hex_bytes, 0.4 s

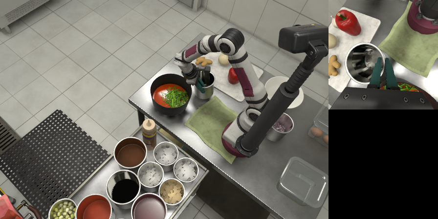R 216 1064 735, 51 86 0, -26 15 -95, 10. Camera 1156, 2 86 50, 100 -3 0

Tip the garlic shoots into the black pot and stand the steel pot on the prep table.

7F07FE80A804786815FFF
